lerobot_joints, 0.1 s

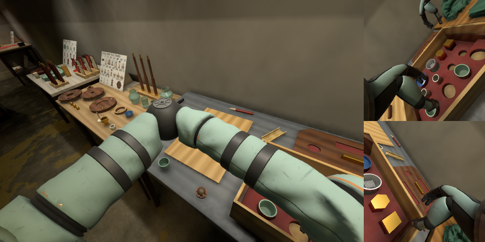R joints 41 90 -21 116 91 -78 65, 520 -363 171, 0 -1 -100, 100 0 0, 46, tips 13 10 104, 18 69 105, 3 69 105. L joints 102 20 -73 112 90 -112 129, 400 -125 156, -1 0 -100, -94 35 1, 54, tips 13 -6 105, 18 -72 105, 3 -73 105. Torso joints 170. Base. Head 25 28. Camera 193 36 535, 67 38 -63, 42 -90 -10
{"right_j1.pos": 41.3, "right_j2.pos": 89.9, "right_j3.pos": -21.3, "right_j4.pos": 116.5, "right_j5.pos": 91.1, "right_j6.pos": -77.9, "right_j7.pos": 64.7, "right_grip.pos": 57, "right_thumb_x.pos": 12.8, "right_thumb_y.pos": 10.4, "right_thumb_z.pos": 104.5, "right_index_x.pos": 17.9, "right_index_y.pos": 68.6, "right_index_z.pos": 105.1, "right_middle_x.pos": 3.3, "right_middle_y.pos": 68.8, "right_middle_z.pos": 105.0, "left_j1.pos": 102.4, "left_j2.pos": 19.6, "left_j3.pos": -73.0, "left_j4.pos": 112.1, "left_j5.pos": 90.1, "left_j6.pos": -112.1, "left_j7.pos": 129.0, "left_grip.pos": 67, "left_thumb_x.pos": 12.8, "left_thumb_y.pos": -6.1, "left_thumb_z.pos": 104.6, "left_index_x.pos": 18.1, "left_index_y.pos": -72.2, "left_index_z.pos": 105.4, "left_middle_x.pos": 3.0, "left_middle_y.pos": -72.5, "left_middle_z.pos": 105.4, "t1.pos": 170.0, "forward.pos": 0.0, "left.pos": 0.0, "turn_left.pos": 0.0, "pan.pos": 25.5, "tilt.pos": 27.8}

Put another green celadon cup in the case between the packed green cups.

{"right_j1.pos": 41.5, "right_j2.pos": 89.8, "right_j3.pos": -21.4, "right_j4.pos": 116.5, "right_j5.pos": 91.0, "right_j6.pos": -78.1, "right_j7.pos": 64.9, "right_grip.pos": 57, "right_thumb_x.pos": 13.0, "right_thumb_y.pos": 10.1, "right_thumb_z.pos": 104.5, "right_index_x.pos": 17.9, "right_index_y.pos": 68.8, "right_index_z.pos": 105.1, "right_middle_x.pos": 3.3, "right_middle_y.pos": 68.9, "right_middle_z.pos": 105.0, "left_j1.pos": 102.4, "left_j2.pos": 19.7, "left_j3.pos": -72.9, "left_j4.pos": 112.3, "left_j5.pos": 90.1, "left_j6.pos": -112.1, "left_j7.pos": 129.0, "left_grip.pos": 67, "left_thumb_x.pos": 12.3, "left_thumb_y.pos": -6.4, "left_thumb_z.pos": 104.6, "left_index_x.pos": 18.1, "left_index_y.pos": -72.4, "left_index_z.pos": 105.4, "left_middle_x.pos": 3.0, "left_middle_y.pos": -72.7, "left_middle_z.pos": 105.4, "t1.pos": 170.0, "forward.pos": -10.1, "left.pos": -16.6, "turn_left.pos": 4.1, "pan.pos": 25.4, "tilt.pos": 27.8}
